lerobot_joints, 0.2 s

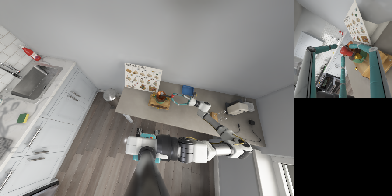R joints 16 80 -52 104 2 52 -128, 473 -209 221, 29 95 -6, -1 -6 -100, 47, tips 0 -29 199, 26 15 199, -26 15 199. Torso joints 438. Base. Camera 39 -5 1080, 41 5 -91, 11 -99 -1
{"j1.pos": 16.4, "j2.pos": 80.0, "j3.pos": -52.2, "j4.pos": 104.4, "j5.pos": 1.5, "j6.pos": 51.8, "j7.pos": -128.5, "grip.pos": 27, "thumb_x.pos": 0.0, "thumb_y.pos": -28.8, "thumb_z.pos": 199.4, "index_x.pos": 26.4, "index_y.pos": 14.9, "index_z.pos": 199.2, "middle_x.pos": -26.0, "middle_y.pos": 14.8, "middle_z.pos": 199.1, "t1.pos": 437.8, "forward.pos": 0.0, "left.pos": 0.0, "turn_left.pos": 0.0}

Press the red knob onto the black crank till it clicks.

{"j1.pos": 14.4, "j2.pos": 83.3, "j3.pos": -51.7, "j4.pos": 103.4, "j5.pos": 4.2, "j6.pos": 55.8, "j7.pos": -130.6, "grip.pos": 27, "thumb_x.pos": 0.0, "thumb_y.pos": -30.9, "thumb_z.pos": 199.5, "index_x.pos": 26.1, "index_y.pos": 14.6, "index_z.pos": 199.1, "middle_x.pos": -27.1, "middle_y.pos": 15.8, "middle_z.pos": 199.1, "t1.pos": 437.8, "forward.pos": 0.0, "left.pos": 0.1, "turn_left.pos": 0.0}
